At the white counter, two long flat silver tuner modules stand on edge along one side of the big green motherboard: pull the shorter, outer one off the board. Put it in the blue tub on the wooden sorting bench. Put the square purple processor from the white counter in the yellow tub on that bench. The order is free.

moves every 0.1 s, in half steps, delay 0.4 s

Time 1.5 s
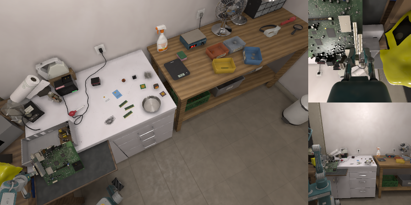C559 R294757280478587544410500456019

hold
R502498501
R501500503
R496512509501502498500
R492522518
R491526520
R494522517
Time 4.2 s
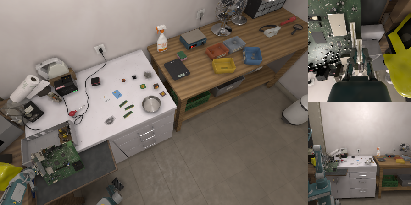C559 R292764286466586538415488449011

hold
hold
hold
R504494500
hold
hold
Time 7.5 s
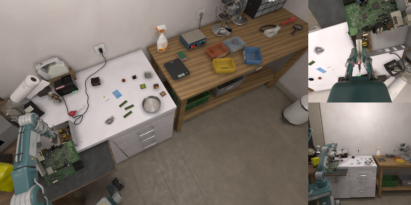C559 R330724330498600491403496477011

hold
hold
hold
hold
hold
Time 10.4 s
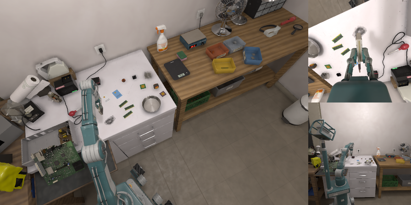C559 R402725382500599486401498487011

B487432491
B487433490
B488435491
B488437491
B489441492
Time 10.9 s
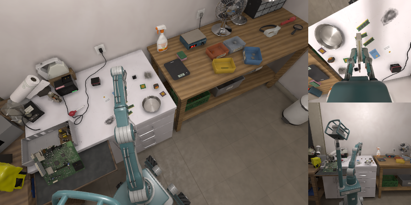C559 R437725402499599486401498490011

B490445492
B491449493
B491454493
B492458494
B493464495
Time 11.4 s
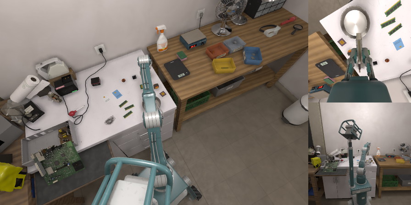C559 R478725423499599486400498494011

B495469496
B496475496
B497481497
B497487498
B498493499
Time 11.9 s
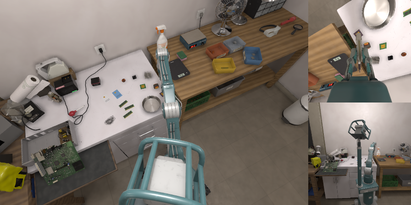C559 R500725434498599486400498496011

B500497500
B500495500
B500488498
B500481497
B500474496
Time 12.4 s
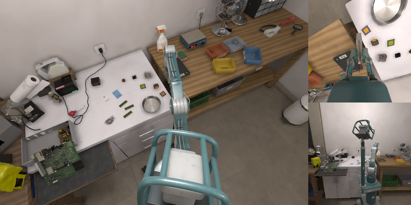C559 R510725439498599486400498497011

B500468495
B500463494
B500459494
B500454493
B500450492
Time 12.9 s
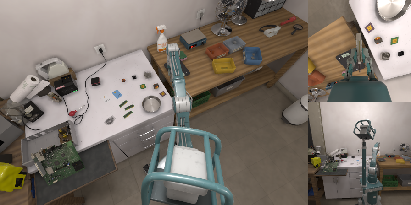C559 R518725444499599487400498498011

B500445491
B500441491
B500438490
B500435489
B500433489
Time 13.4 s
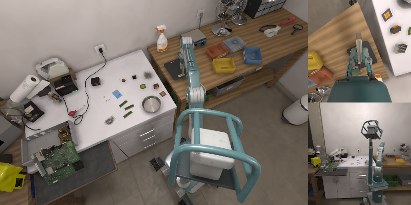C559 R540725458498599487400498500011

B500431489
B499429489
B499428489
B500428489
B500429489
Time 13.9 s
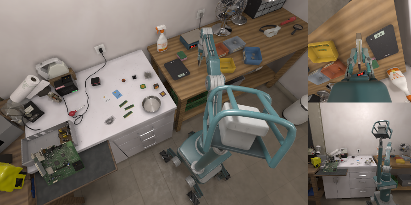C559 R575725478497599487400498504011

B500430489
B500431489
B500433489
B499436489
B499439490
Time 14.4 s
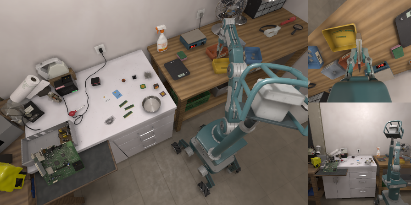C559 R619725502497599487400498509011

B500442491
B500446491
B500450492
B500455493
B500460494
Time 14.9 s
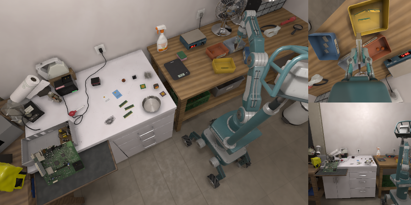C559 R654725518496599487401498513011

B500466495
B500472495
B500478496
B500484497
B500489498
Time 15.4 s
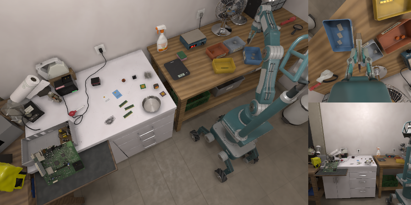C559 R682725530496599487401498516011

hold
hold
hold
hold
hold
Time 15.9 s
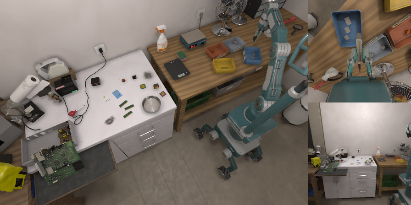C559 R694725535496599487401498517011

hold
R505516489
R509540480
R513562471502498501500
R516578465
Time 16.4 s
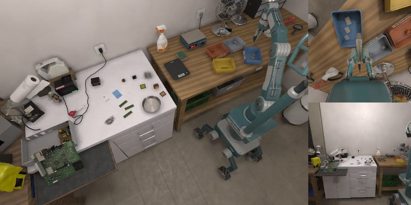C559 R693725535496599487401498517011

R516588464503498499500
R515594467
R511596474
R507592484500498500500
R501576492
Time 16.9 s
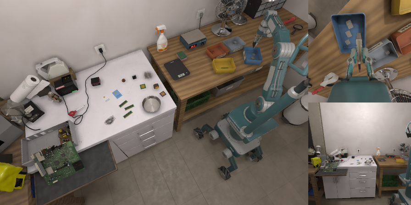C559 R696739530495599488401497516011

R499556497
R499538497
R501522498
R501508498
hold
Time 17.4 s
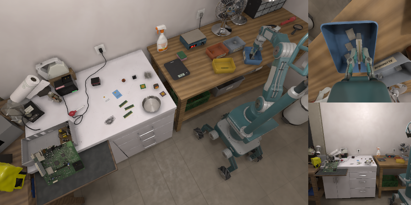C559 R699765524496599488401498514011

hold
R499500497502500501519
hold
hold
hold
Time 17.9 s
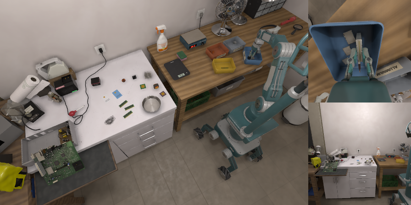C559 R699771524496599488401498514011

R501484498
R501462498
R497436497
R494414495
R476414485501496498530
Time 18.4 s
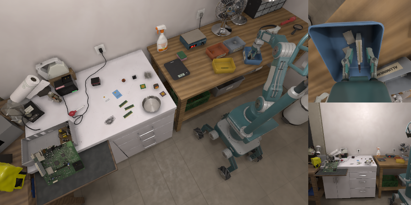C559 R699771524496599488401497514030

R449430468501490498500
R423456457502484501500
R411480449502482501500
R407494447502482501500
R406498447502480501500
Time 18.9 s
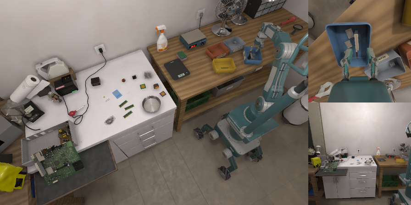C559 R695753522497599489401498512039

R406500445504480502500
R406498445504482502500
R407498447502482501500
R407498447502482501500
R407498447504480502500
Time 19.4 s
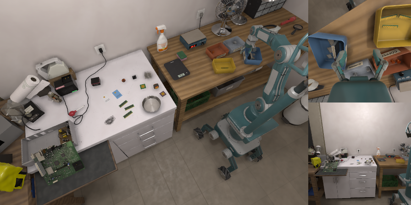C559 R670749509498600491400498494060

R408498446504480502500
R407498447502482501500
R407498447502482501500
R407498447501480503500
R407498447501482503500
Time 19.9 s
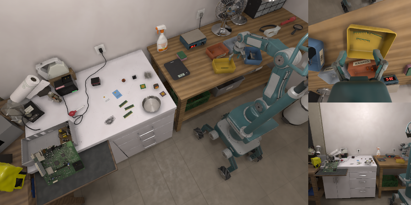C559 R641750493500600494403498474060

R407498447504482502500
R409498448504480502500
R408498450502480501500
R407498449502482501500
R411498449504482502500
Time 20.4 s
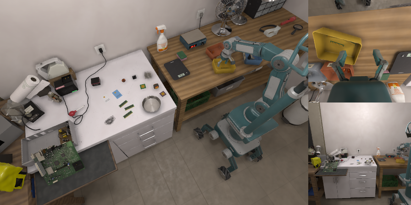C559 R615750478500600497410499457060

R416498453503482503500
R429498462501486503500
R450498471500490500500
R471498482500494500500
R490498493
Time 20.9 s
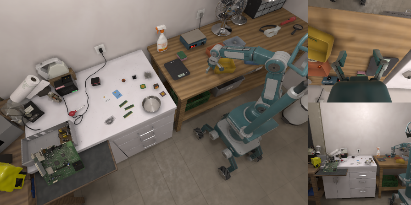C559 R591750466501600500418500443060

hold
hold
hold
hold
R504496500
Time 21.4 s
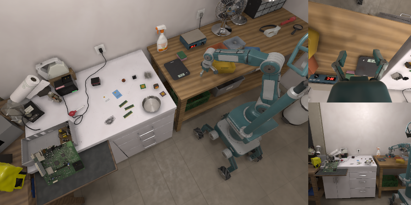C559 R581751460501600500422500438060

R505496502
hold
R503496499
hold
B500501500
B500507500
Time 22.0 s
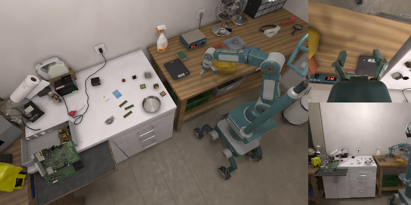C559 R582750461500600500422500438060

B500516500
B500528500
B500539500
B500549500
B499555500
B499560500
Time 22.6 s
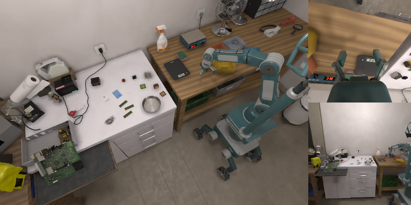C559 R579750459500600500422500438060

B500562500
B500563500
B500563500
B499560500
B500555500
